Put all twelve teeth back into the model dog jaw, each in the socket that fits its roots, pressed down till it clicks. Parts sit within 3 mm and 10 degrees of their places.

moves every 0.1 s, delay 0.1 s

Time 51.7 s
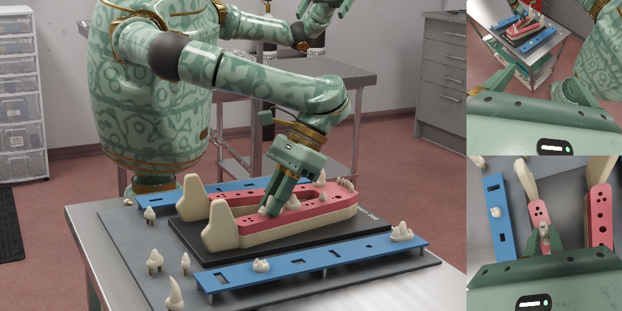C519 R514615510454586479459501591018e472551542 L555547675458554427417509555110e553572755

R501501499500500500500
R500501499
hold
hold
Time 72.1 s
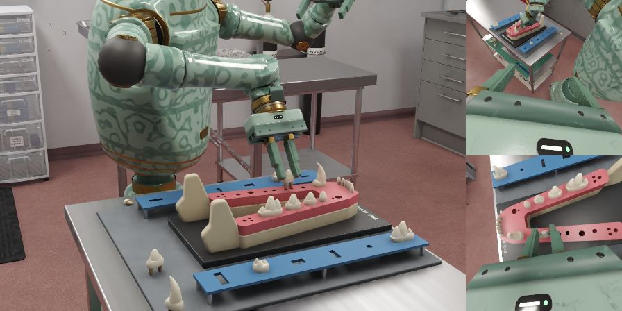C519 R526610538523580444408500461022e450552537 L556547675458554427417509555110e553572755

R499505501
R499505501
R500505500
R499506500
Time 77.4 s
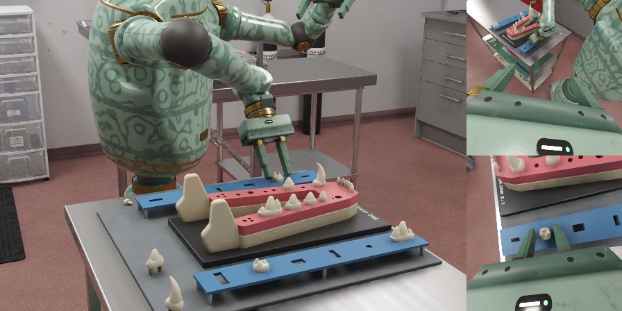C519 R524621571524580445408500460035e477545545 L556547675458554427417509555110e554572754

hold
R499499500500500500465
hold
hold
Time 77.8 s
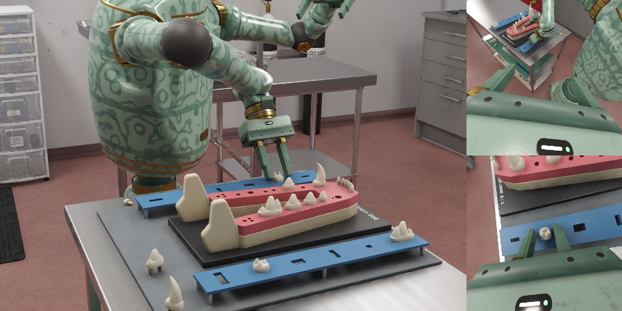C519 R524622571524580445408500460026e478545545 L556547675458554427417509555110e554572754

hold
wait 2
R499490500e499489501
R499480498500501500500e495486501
R497478491500507500500e491488499
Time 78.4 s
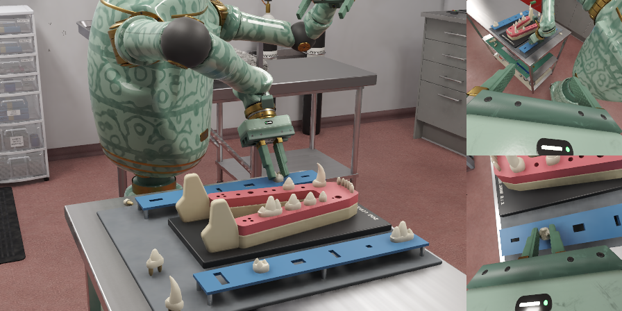C519 R524620571524580445408500460021e477544545 L556547675458554427417509555110e554573754

R494481482500513500500
R490485471500519500500
R489484463499524500500
R488484458499528500500
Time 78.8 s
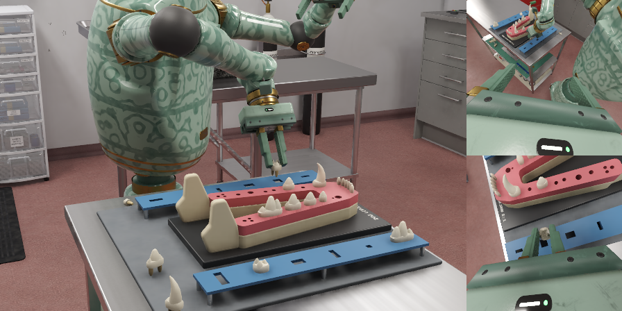C519 R522612564514580442403500476021e472540544 L555547675458554427417509555110e553572755

R487484457499530500500
R487486456500530500500
R487489456500529500500
R486491456499529500500
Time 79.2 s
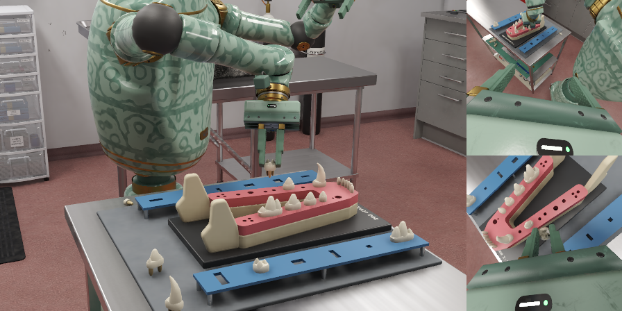C519 R517606546489581442401500517021e464538541 L556547675458554427417509555110e553572755

R486492456499530500500
R486492456499530500500
R487492456499529500500
R487492457499528500500
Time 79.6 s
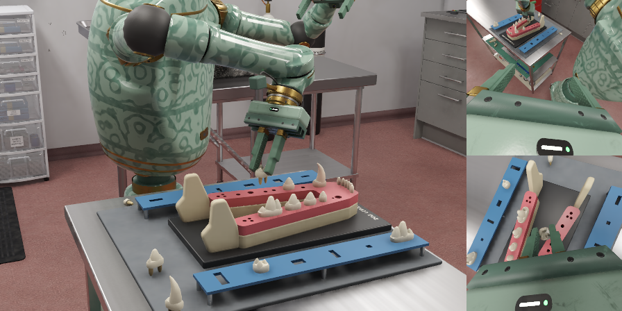C519 R511603527466581452418499557021e461539540 L556547675458554427417509555110e553572755

R488494458499527500500
R489503463499524500500
R491513469499520500500
R493517477499515500500
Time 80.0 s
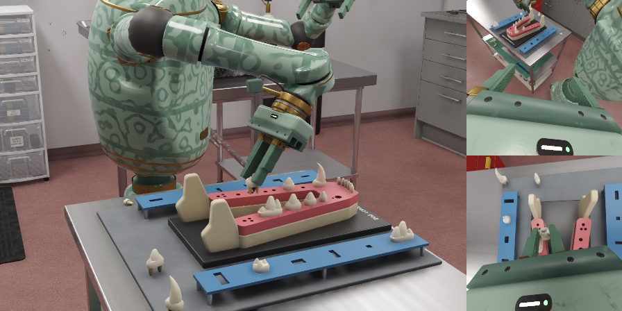C519 R506602511450581469446499584021e464540541 L556547675458554427417509555110e553572755

R496514484499510500500
R498508492499505500500
R499503497
hold
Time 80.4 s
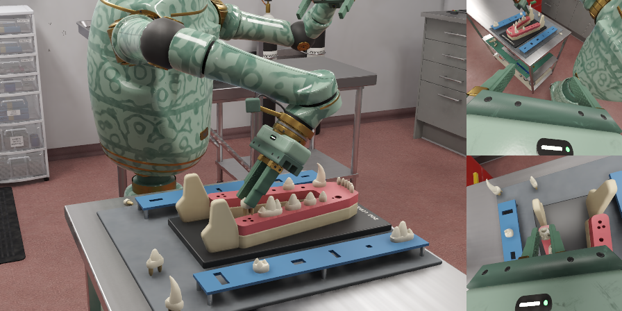C519 R504608503445580477461499592021e469545542 L556547675458554427417509555110e553572755

hold
hold
R500502501
R500504502
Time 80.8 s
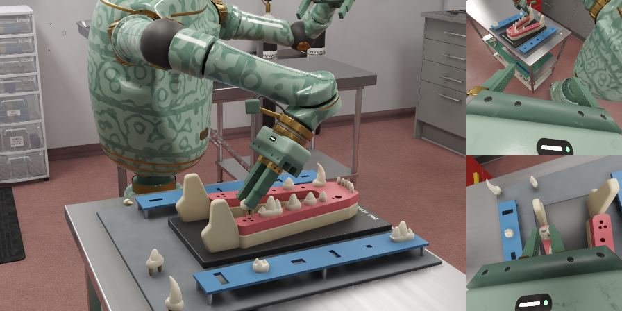C519 R504608503445580477460499592021e469545541 L556547675458554427417509555110e553572755

R500505502
R500505501
R500506501500499499500
R500505500
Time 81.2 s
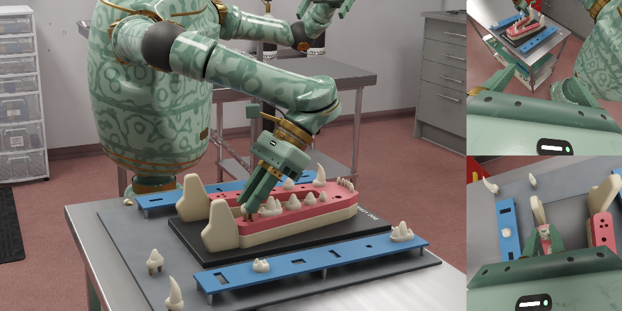C519 R504610504445580477460499592021e469546541 L556547675458554427417509555110e553572755

R499505500
R499505500
R500506500
R500506500
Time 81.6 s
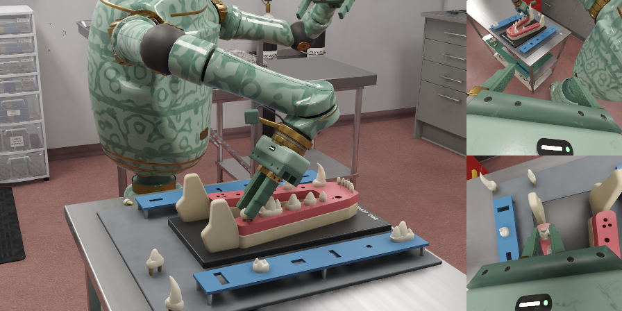C519 R504613504446581477460499592021e469547541 L556547675458554427417509555110e553572755

R500505500
R500505500
R500507500500500500500
R500510500
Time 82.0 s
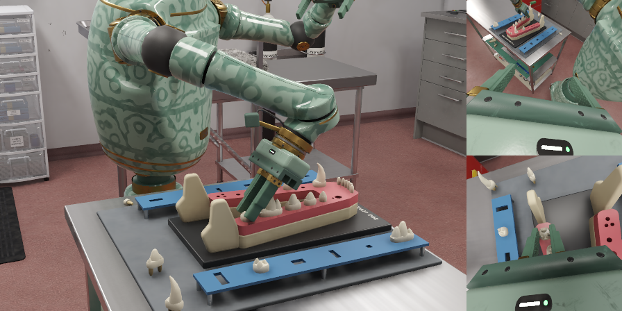C519 R504614504445580476460500592021e469548541 L555547675458554427417509555110e553572755

R500512500
R501501499500500500500
R500501499501500500500
hold
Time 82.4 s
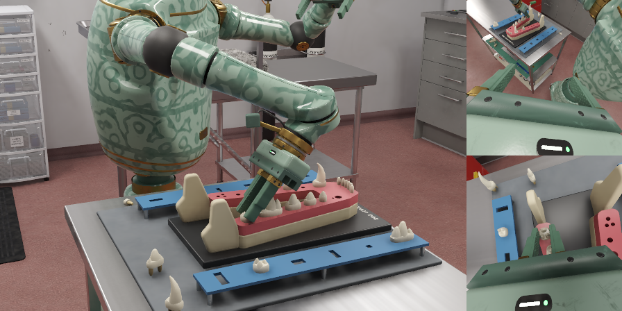C519 R504614504444579476460500592021e470549542 L555547675458554427417509555110e553572755

hold
hold
hold
R501500500
R501499500500500499510
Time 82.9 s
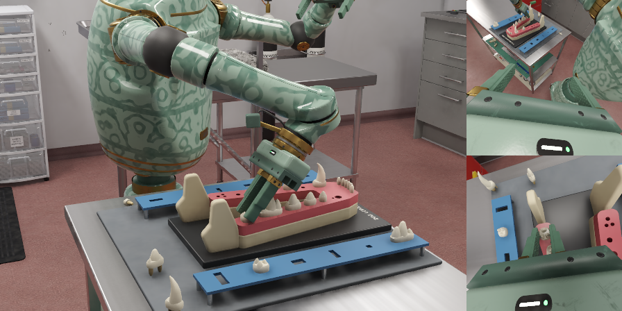C519 R504614504444580476460500592021e470548542 L555547675458554427417509555110e553572755

R501499500500500499509
hold
hold
hold
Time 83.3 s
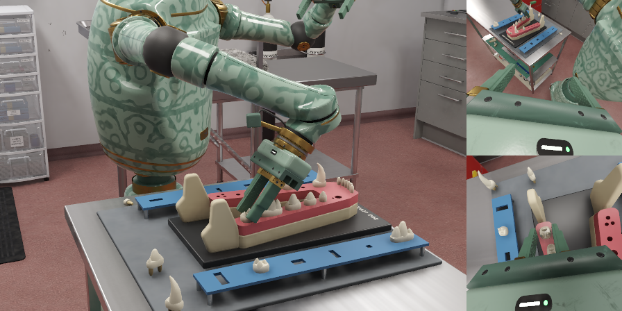C519 R504614504445580476460500592030e470548541 L556547675458554427417509555110e553572755

hold
R499498501
R499491501
R499482500
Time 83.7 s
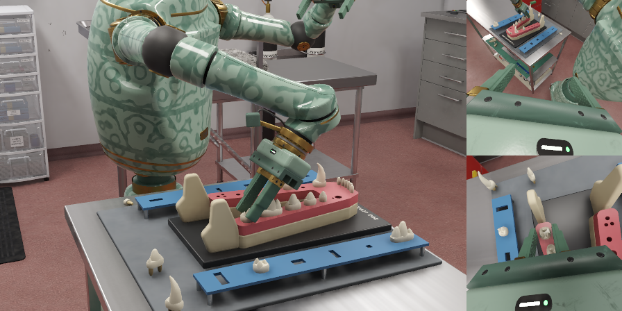C519 R504613504445580476460500592030e469548541 L556547675458554427417509555110e553572755

R499471500
R498464500
R498468500
R499477500
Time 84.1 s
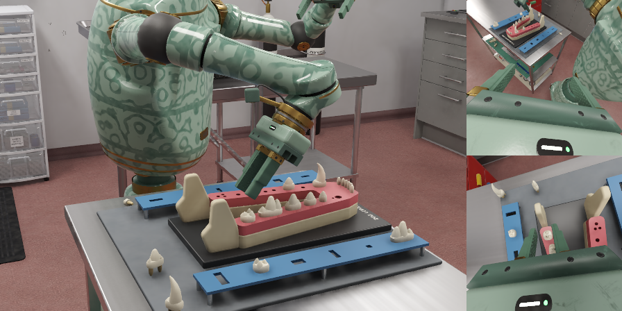C519 R504601504446580476460500592030e467542541 L556547675458554427417509555110e553572755

R500488500
R499495500
R499499500
hold
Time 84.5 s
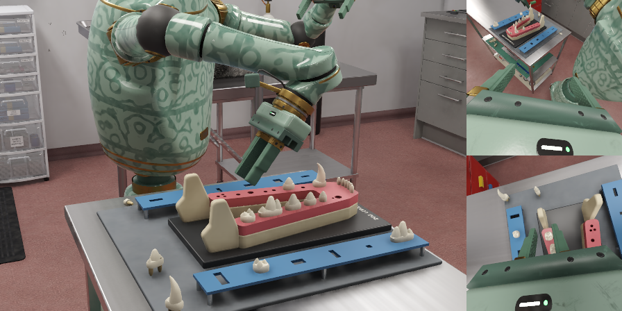C519 R504597504445580476460500592030e467539542 L556547675458554427417509555110e553572755

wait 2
B501500501
B503499504
B507498509
B512498515
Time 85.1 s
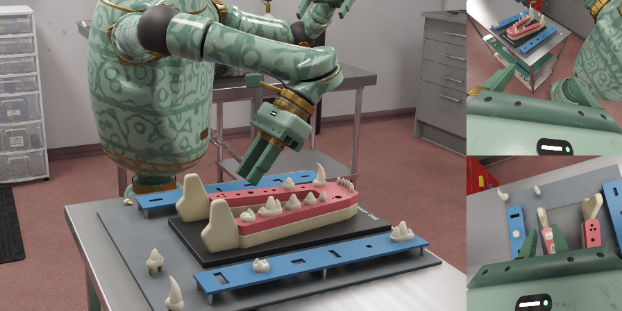C519 R505597504445580476459500591030e468539542 L556547675458554427417509554110e553572755

B516498520
B518497523
B521496526
B523496529
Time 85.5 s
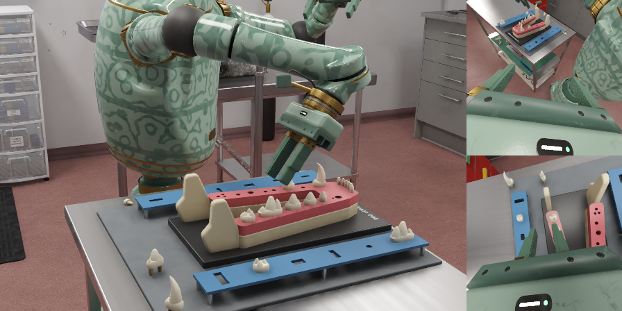C519 R520597505447580473455500589030e481539540 L562547678462554425414509550110e555572758

B524496531
B524496531
B525496532
B524496530
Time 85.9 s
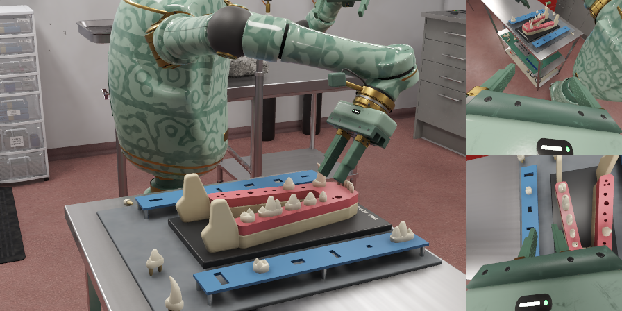C519 R543597507449580468447500585030e501539540 L570547684469554422410509542110e556572763

B522496528
B519497525
B517497522
B513498517
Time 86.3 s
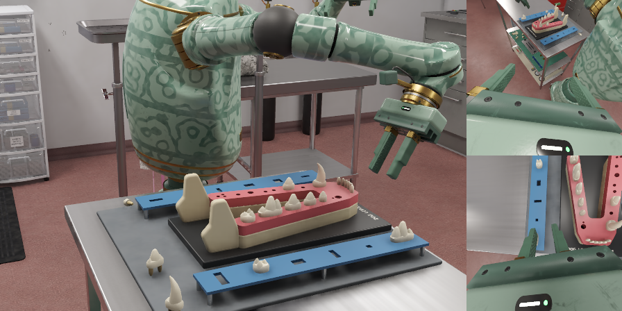C519 R566597512452580464440500580030e521539541 L578547690475554420407508535110e557572767

B510498512
B506499507
hold
hold
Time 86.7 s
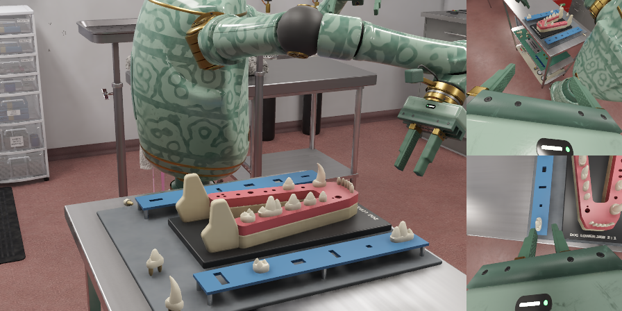C519 R576597514453580463437500578030e531539542 L581547693478554419405508531110e558572770

hold
hold
hold
R493499492500501500508
